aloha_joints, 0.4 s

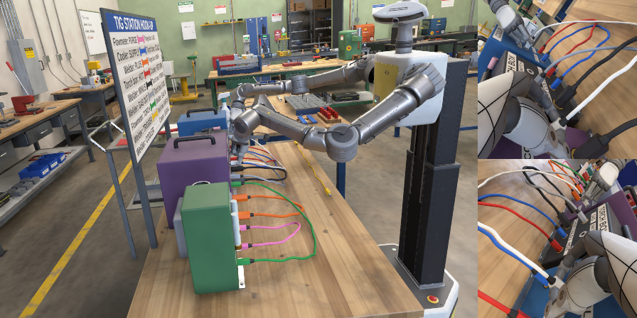R joints 60 51 -47 73 100 -64 -70, 773 -274 129, 30 -1 -95, 3 100 0, 2, tips 18 38 122, 20 64 122, 7 48 68, -11 46 60. L joints 58 32 -38 78 76 -70 -53, 770 103 130, 29 0 -96, -2 100 0, 3, tips 18 -37 122, 19 -64 122, 7 -48 68, -11 -47 60. Torso joints 801. Base. Camera 770 1407 650, 0 -93 -36, -99 4 -9
[1.006, 0.558, -0.661, 1.368, 1.335, -1.222, -0.917, 0.02, 0.018, -0.037, 0.122, 0.019, -0.064, 0.122, 0.007, -0.048, 0.068, -0.011, -0.047, 0.060, 1.041, 0.883, -0.824, 1.277, 1.738, -1.124, -1.226, 0.02, 0.018, 0.038, 0.122, 0.020, 0.064, 0.122, 0.007, 0.048, 0.068, -0.011, 0.046, 0.060, 0.801, 0.000, 0.000, 0.000]

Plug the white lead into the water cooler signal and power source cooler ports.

[1.034, 0.534, -0.664, 1.289, 1.341, -1.209, -0.967, 0.00, 0.020, -0.070, 0.104, 0.025, -0.036, 0.104, 0.007, -0.048, 0.068, -0.011, -0.046, 0.060, 1.073, 0.836, -0.820, 1.175, 1.743, -1.143, -1.281, 0.00, 0.022, 0.070, 0.105, 0.025, 0.036, 0.104, 0.007, 0.048, 0.068, -0.011, 0.046, 0.060, 0.801, 0.000, 0.000, 0.000]
